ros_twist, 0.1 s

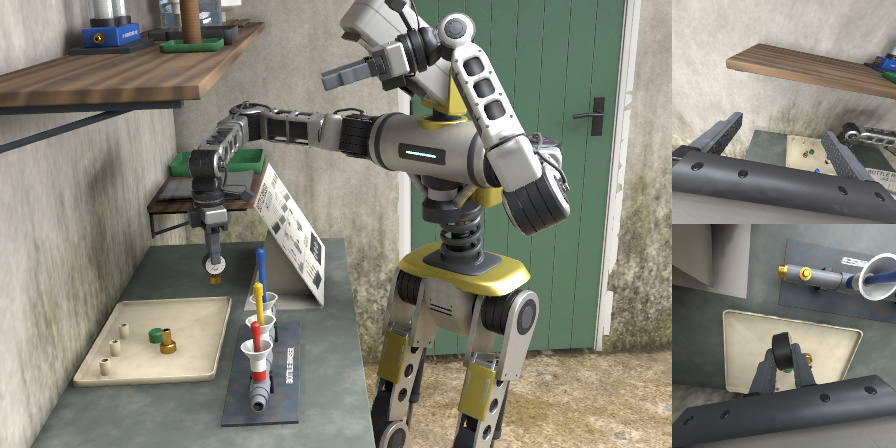R 391 -355 965, 0 -1 -100, 38 93 -1, 21. L 431 59 1381, 68 -68 -28, -71 -70 -5, 110. Base. Camera 1276 879 1529, -68 -66 -32, -69 73 -3

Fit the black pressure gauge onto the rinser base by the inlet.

right_twist: {linear: {x: -0.059, y: 0.081, z: 0.021}, angular: {x: 0.03, y: 0.07, z: 1.18}}
right_gripper: {position: 0.000}
left_twist: {linear: {x: 0.000, y: 0.000, z: 0.000}, angular: {x: 0.00, y: 0.00, z: 0.00}}
left_gripper: {position: 0.110}
cmd_vel: {linear: {x: 0.000, y: 0.000}, angular: {z: 0.00}}
